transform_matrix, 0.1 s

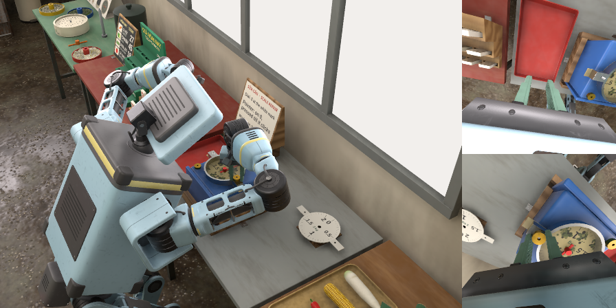R 444 -39 203, -1 1 -100, -76 65 1, 26. L 427 321 264, 1 0 -100, -1 -100 0, 30. Base. Camera -245 -1228 1397, 38 68 -62, 86 -50 -2
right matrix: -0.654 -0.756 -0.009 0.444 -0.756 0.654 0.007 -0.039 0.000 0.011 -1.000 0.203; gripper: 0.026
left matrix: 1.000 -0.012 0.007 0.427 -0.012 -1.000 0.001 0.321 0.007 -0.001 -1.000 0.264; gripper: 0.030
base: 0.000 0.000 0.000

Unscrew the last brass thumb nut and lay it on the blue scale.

right matrix: -0.189 -0.982 -0.004 0.444 -0.982 0.189 0.011 -0.039 -0.010 0.006 -1.000 0.204; gripper: 0.020
